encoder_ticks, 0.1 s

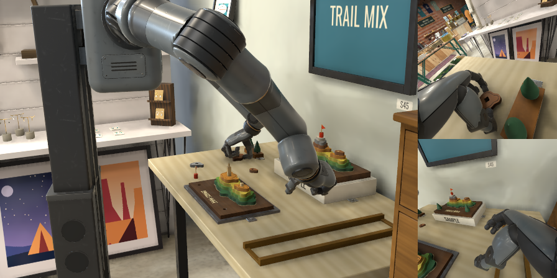R joints 43 78 -82 113 128 -3 -8, 461 -165 120, -16 65 -74, 97 24 0, 64, tips 17 6 124, 27 87 125, 6 87 125, -13 41 66. L joints 37 61 -78 82 72 -86 -162, 399 451 -2, 6 14 -99, 95 -32 1, 21, tips 17 -20 107, 26 -71 109, 6 -44 68, -13 -40 61. Torso joints 834. Base. Camera 111 -1261 566, 10 96 -27, 99 -11 -3
2539,2939,1116,3339,3506,2010,1961,64,17,6,124,27,87,125,6,87,125,-13,41,66,2466,2738,1156,2983,2869,1066,210,21,17,-20,107,26,-71,109,6,-44,68,-13,-40,61,834,0,0,2048

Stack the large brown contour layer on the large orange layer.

2541,2939,1114,3339,3506,2010,1962,64,17,7,124,28,86,125,6,87,124,-13,41,66,2466,2736,1156,2980,2869,1067,209,6,18,-28,106,26,-64,107,6,-44,65,-13,-41,58,834,0,0,2048
